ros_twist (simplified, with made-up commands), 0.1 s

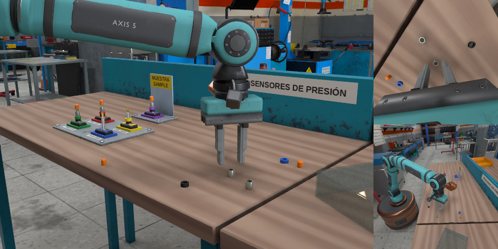R 894 -237 42, 0 0 -100, -98 22 0, 30. Camera 543 -873 296, 36 90 -25, 92 -38 -2

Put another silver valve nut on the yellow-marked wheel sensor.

twist: {linear: {x: -0.004, y: 0.001, z: -0.007}, angular: {x: 0.00, y: 0.00, z: 0.26}}
gripper: {position: 0.030}
